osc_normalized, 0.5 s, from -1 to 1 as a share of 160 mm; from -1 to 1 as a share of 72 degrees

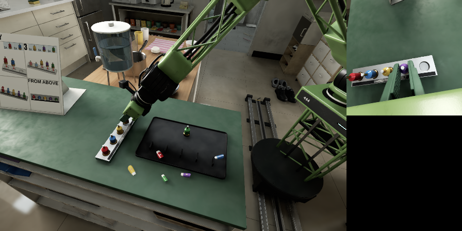R 1101 -51 41, 56 -26 -79, -42 -91 0, 19. Base. Camera 1033 429 497, -19 -70 -69, -97 23 4

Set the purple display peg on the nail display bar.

[0.004, -0.007, -0.038, 0.000, 0.000, 0.000, 1.00, 0.000, 0.000, 0.000]
